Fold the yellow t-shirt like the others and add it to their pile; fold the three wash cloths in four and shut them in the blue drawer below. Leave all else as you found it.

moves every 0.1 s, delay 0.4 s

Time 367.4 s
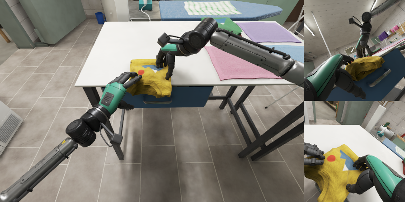C550 R511591366482598497463496593059t515510624i521584626m504584625r487585621l472587609e592551289 L485597342550556566479582447096t515512623i521394624m504394625r488393622l472396602e402594232 E500542

L500497510504500498500
Rm499500500 L500496511505500498500
L500497511505500498500
L500497511504499499500
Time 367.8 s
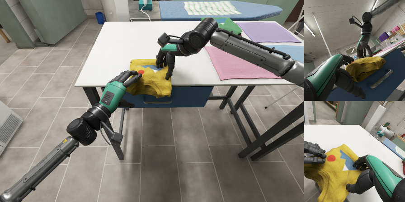C550 R511591366482598497462496593059t515510624i521584626m504584625r487585621l472587609e592551289 L485597344550554568479583449096t515512623i521394624m504394625r488393622l472396602e404595232 E500542

Rt499500500 L500496509503499499500
L499496508502500499500t500497501i500503501m500503500r500503500l500502501
L499496506
Rm501500500 L500496504t500495501i500505501l500501500
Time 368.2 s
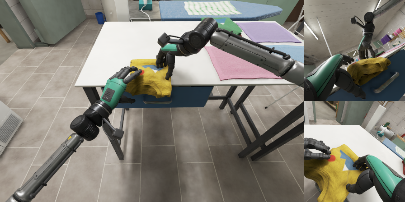C550 R511591366482598497462496593059t515510624i521584626m503584625r487585621l472587609e592551289 L485595348551548571481587454096t515512623i521394624m504394625r488393622l472396602e410599232 E500542

Rm501500500 L500497503i500503501r500503500l500502501
Rm501500500 L500497503499500500500t500491502i500505501m500502500r500507500l500505503
Rm500500499 L500497503t500497500i500503500m500505500r500504500l500500501
Rt500500499 L500496502499500501500t500497500i500504500m500505500r500504500l500501501
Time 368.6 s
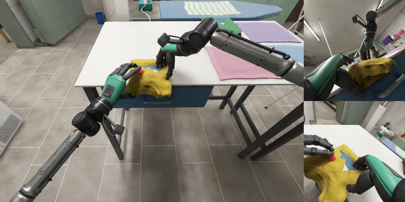C550 R511591366482598497462496593059t515510624i521584626m503584625r487585621l472587609e592551289 L485594351552546572482588456096t515510624i521397625m504396625r488396622l472398603e413600234 E500542

L500497501498500501500t500499499i500502499m500505500r500503500l500503502
L500496501t500497500i500501500m500502500r500505500l500505502
Rt501500500m500500501 L500497500499500500500t500483501i500508501m500505500r500505500l500505502
L500497500499500501500t500497500i500504500
